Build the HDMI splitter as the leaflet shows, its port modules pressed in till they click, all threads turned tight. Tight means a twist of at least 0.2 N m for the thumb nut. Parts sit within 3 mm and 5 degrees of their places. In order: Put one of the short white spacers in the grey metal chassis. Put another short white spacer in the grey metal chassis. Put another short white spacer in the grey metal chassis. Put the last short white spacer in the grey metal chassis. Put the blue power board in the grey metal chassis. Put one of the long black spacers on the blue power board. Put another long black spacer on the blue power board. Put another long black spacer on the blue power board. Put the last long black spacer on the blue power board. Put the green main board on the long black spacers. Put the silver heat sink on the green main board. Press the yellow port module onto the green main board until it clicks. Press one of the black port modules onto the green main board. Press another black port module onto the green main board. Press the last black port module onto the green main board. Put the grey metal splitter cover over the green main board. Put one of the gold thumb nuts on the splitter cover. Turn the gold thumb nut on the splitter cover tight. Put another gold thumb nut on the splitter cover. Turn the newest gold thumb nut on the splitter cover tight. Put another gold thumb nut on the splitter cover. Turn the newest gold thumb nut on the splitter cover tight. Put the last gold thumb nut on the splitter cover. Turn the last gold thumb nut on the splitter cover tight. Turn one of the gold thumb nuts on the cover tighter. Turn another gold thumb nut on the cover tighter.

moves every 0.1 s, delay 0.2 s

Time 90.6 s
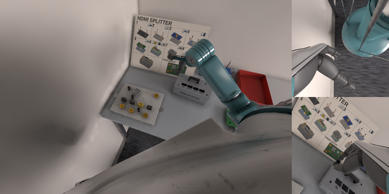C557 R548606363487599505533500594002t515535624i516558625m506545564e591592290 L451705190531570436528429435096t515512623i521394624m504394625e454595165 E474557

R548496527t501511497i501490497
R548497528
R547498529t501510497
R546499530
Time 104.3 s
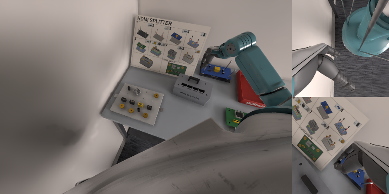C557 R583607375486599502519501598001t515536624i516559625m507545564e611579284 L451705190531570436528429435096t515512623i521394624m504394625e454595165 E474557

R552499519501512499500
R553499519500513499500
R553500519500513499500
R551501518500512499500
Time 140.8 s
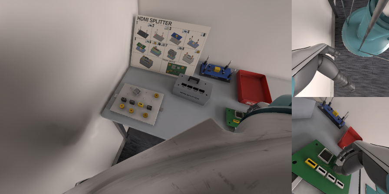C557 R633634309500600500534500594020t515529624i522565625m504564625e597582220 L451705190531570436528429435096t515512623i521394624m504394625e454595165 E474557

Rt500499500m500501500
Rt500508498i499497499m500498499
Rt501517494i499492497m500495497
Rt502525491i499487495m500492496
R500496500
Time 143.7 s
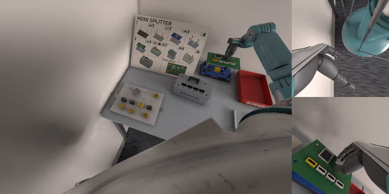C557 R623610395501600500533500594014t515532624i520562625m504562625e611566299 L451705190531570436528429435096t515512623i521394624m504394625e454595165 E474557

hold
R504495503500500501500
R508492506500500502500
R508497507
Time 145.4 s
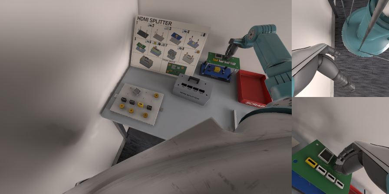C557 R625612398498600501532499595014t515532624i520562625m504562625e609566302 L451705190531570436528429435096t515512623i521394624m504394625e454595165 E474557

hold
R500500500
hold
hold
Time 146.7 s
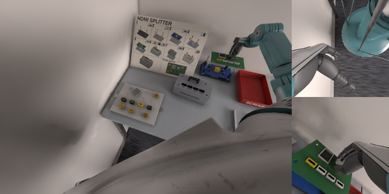C557 R630609395498600501533500594014t515532624i520562625m504562625e611564300 L451705190531570436528429435096t515512623i521394624m504394625e454595165 E474557

R481507510
R488506507
hold
R499501500
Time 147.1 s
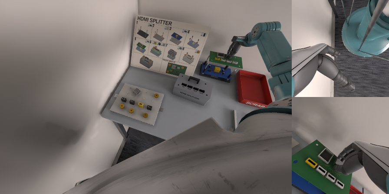C557 R626610397498600500533501594014t515532624i520562625m504562625e610564301 L452705190531570436528429435096t515512623i521394624m504394625e454595165 E474557

R500500500
hold
R500500500
R500502500501500500500
R500504501501501500500
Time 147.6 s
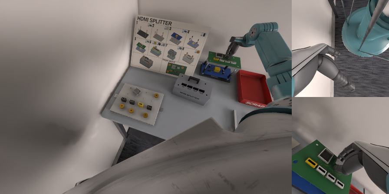C557 R625611397498600500533501594014t515532624i520562625m504562625e609565302 L451705190531570436528429435096t515512623i521394624m504394625e454595165 E474557

R501505501501501500500
R500506501
R500506500
R500505500
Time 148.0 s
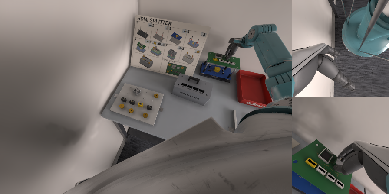C557 R625612398498600501534499594014t515532624i520562625m504562625e609566302 L451705190531570436528429435096t515512623i521394624m504394625e454595165 E474557

R500507499
R500507499
R500500500
hold
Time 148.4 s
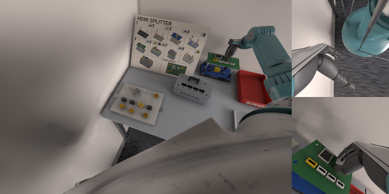C557 R626613398498600502534499594014t515532624i520561625m504562625e609566303 L452705190531570436528429435096t515512623i521394624m504394625e454595166 E474557

hold
hold
hold
hold
R496495500
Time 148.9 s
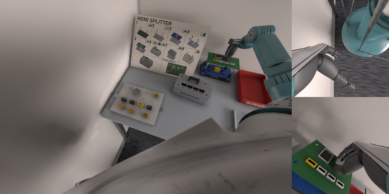C557 R626613398498600502534499594014t515532624i520562625m504562625e608566302 L451705190531570436528429435096t515512623i521394624m504394625e454595165 E474557

R490490500
R482486500
R480488500
R497495499
R516502499
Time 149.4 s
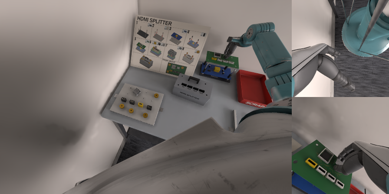C557 R621610398498600502534499594014t515532624i520562625m504562625e609566302 L451705190531570436528429435096t515512623i521394624m504394625e454595165 E474557

R521505499
R513506499
hold
R501502500
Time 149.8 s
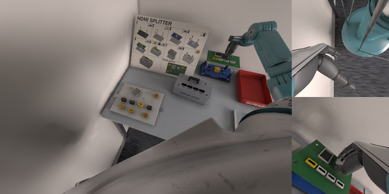C557 R623609397498600501534499594014t515532624i520562625m504562625e609565302 L451705190531570436528429435096t515512623i521394624m504394625e454595165 E474557

hold
R500500500
hold
R499501500
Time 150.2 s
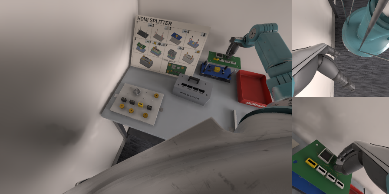C557 R625611397498600502534499594014t515532624i520562625m504562625e609565302 L451705190531570436528429435096t515512623i521394624m504394625e454595165 E474557

R500504501499500500500
R500506501
R500505501
R500505500
R500506499
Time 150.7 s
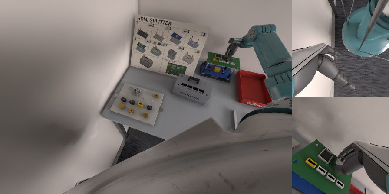C557 R625612397498600501534500594014t515532624i520562625m504562625e609566302 L451705190531570436528429435096t515512623i521394624m504394625e454595165 E474557

R499507499
hold
R500500500
hold
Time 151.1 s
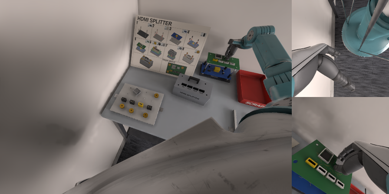C557 R626613398498600501534499594014t515532624i520562625m504562625e608566303 L452705190531570436528429435096t515512623i521394624m504394625e454595166 E474557

hold
hold
hold
Rt501522492i501487495m499493497
R498498500
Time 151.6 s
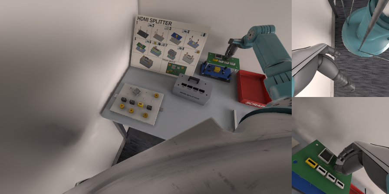C557 R625613398498600501534500594014t515532624i520561625m504562625e608566303 L451705190531570436528429435096t515512623i521394624m504394625e454595165 E474557

R494493500
R487488501
R480486503i499489496m501493498
R485490502
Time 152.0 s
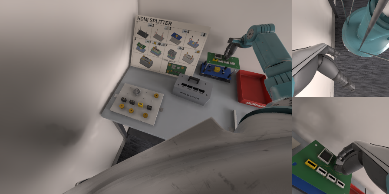C557 R624611398498600501534500594014t514532624i522561625m503562625e608566302 L451705190531570436528429435096t515512623i521394624m504394625e454595165 E474557

R505498499
R520504497501500501500
R518506497
R509505498
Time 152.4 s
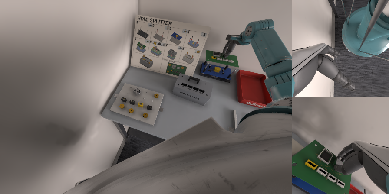C557 R622609398498600501534500594014t514532624i522561625m503563626e609566302 L452705190531570436528429435096t515512623i521394624m504394625e454595165 E474557

R503503499
R501501500
hold
hold
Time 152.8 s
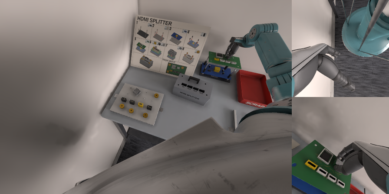C557 R625611397497600502534500594014t514532624i522561625m504563626e609566302 L451705190531570436528429435096t515512623i521394624m504394625e454595165 E474557

R499500500499502499500t503521492i498488496m500491497
R499503501499505497500
R499505501499506497500
R500505501500504498500
R500505500
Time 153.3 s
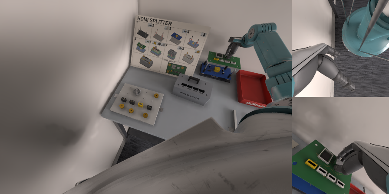C557 R625611397498600501536500593014t514532624i522561625m503562626e609566302 L451705190531570436528429435096t515512623i521394624m504394625e454595165 E474557

R500506499
R500506499
R500507499499500500500
R500500500500500500500
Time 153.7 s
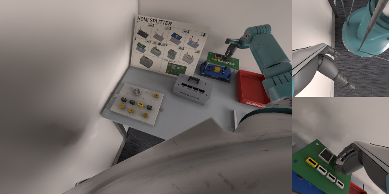C557 R625613398501600501540498591014t515533624i521562625m503562626e608567302 L451705190531570436528429435096t515512623i521394624m504394625e454595165 E474557

R500500500499500500500i500486495m501492497
hold
hold
hold
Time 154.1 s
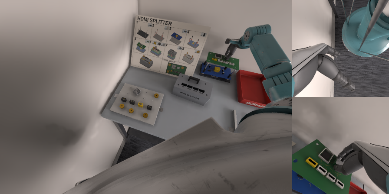C557 R625613398501600501540498591014t515533624i521562625m503562626e608567302 L451705190531570436528429435096t515512623i521394624m504394625e454595165 E474557

hold
R500494499500499500500
R499488498500498500500
R495487494501496500500
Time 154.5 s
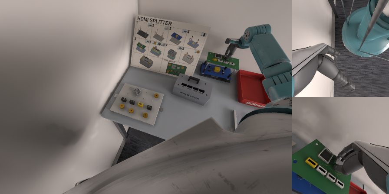C557 R625613398501600501540499591014t515532624i522562625m503562626e608567303 L451705190531570436528429435096t515512623i521394624m504394625e454595165 E474557

R491491490501494500500
R493499492501495500500
R497505497500497500500
R499506500
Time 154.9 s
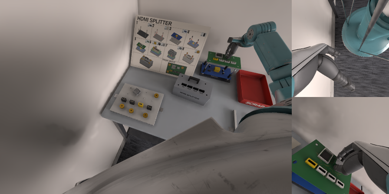C557 R623609395501600502535498593014t515532624i522562625m503562626e611566299 L451705190531570436528429435096t515512623i521394624m504394625e454595165 E474557

hold
hold
hold
R500501500
R501503500501501501500
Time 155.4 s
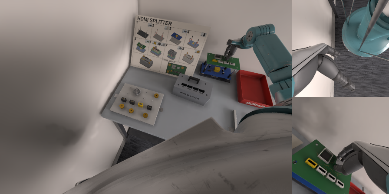C557 R623611394501600502533498594014t515532624i522562625m503562626e611567298 L451705190531570436528429435096t515512623i521394624m504394625e454595165 E474557

R501505499
R501505499
R500506500
R499506500
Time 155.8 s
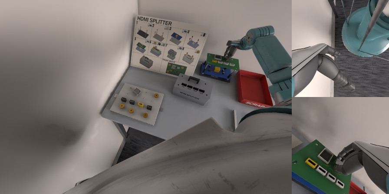C557 R623612394500600503534497594014t515532624i522562625m503562626e611568298 L451705190531570436528429435096t515512623i521394624m504394625e454595165 E474557

R499506500
R500504500
hold
hold
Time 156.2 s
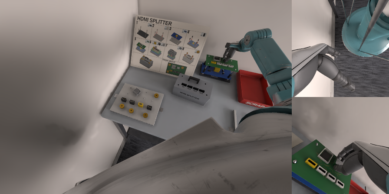C557 R623615394501600503534497594014t515532624i522562625m503562626e610569297 L451705190531570436528429435096t515512623i521394624m504394625e454595165 E474557

hold
Rt502521493i498487495m501491496
hold
R500501500
R500504500
R500506500
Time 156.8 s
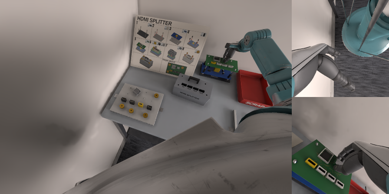C557 R623615394501600503534497594014t515532624i521561625m504562625e610569298 L451705190531570436528429435096t515512623i521394624m504394625e454595165 E474557

R500506500
R500507500
R500506500
R500505500
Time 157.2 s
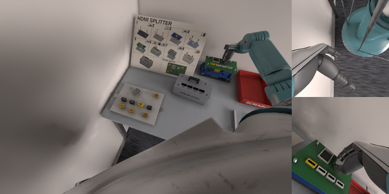C557 R623617394500600502534498594014t515532624i521561625m504562625e610569298 L451705190531570436528429435096t515512623i521394624m504394625e454595165 E474557

R500505500
R500506500
R500506500
R500505500
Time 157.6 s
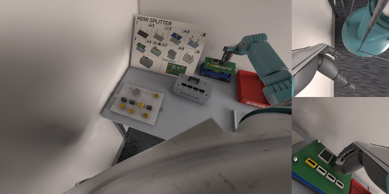C557 R623620394501600502534497594014t515532624i521561625m504561625e609570298 L451705190531570436528429435096t515512623i521394624m504394625e454595165 E474557

R500505500
R500505500
R500506500
R500505500
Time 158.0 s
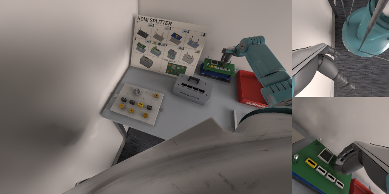C557 R623622394500600502534498594014t515532624i521561625m504562625e608571298 L451705190531570436528429435096t515512623i521394624m504394625e454595165 E474557

hold
hold
hold
R500497500
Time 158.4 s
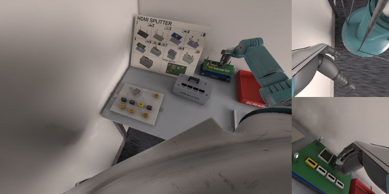C557 R623624394500600503534497594014t515532624i521561625m504562625e608572298 L451705190531570436528429435096t515512623i521394624m504394625e454595165 E474557

R500495500
R500498500
R500503500
hold
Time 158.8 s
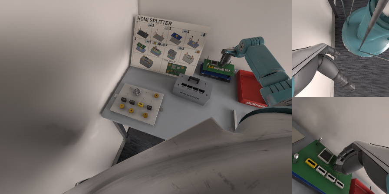C557 R623623394501600502534497594014t515532624i521561625m504561625e608572298 L451705190531570436528429435096t515512623i521394624m504394625e454595165 E474557

hold
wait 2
Rt501511497i500493498m500496498
Rt499500500i500499500m500499500
Rt500499500i500501500m500501500
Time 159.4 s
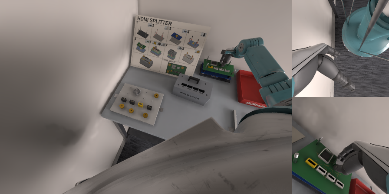C557 R623624394500600503534497594014t515532624i521561625m504561625e608572298 L451705190531570436528429435096t515512623i521394624m504394625e454595165 E474557

Rt500499500i500502500m500502500
Rt500499500i500502500m500502500
Rt500498500i500503500m500503500
Rt500491500i500509500m500508500
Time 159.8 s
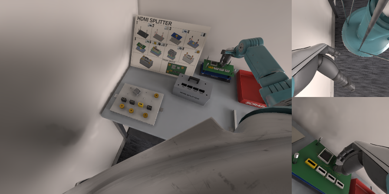C557 R623624394500600502534497594018t515529625i521563625m504563625e608572298 L451705190531570436528429435096t515512623i521394624m504394625e454595165 E474557

R500501500t500489500i500511500m500510500
Rt500492500i500508501
hold
Ri500501500
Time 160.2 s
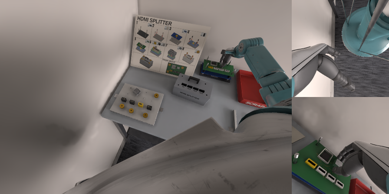C557 R623624394500600503534497594033t515523625i521571625m504570625e608572298 L451705190531570436528429435096t515512623i521394624m504394625e454595165 E474557

hold
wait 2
R500494500
R500485500
R498476495500499500500
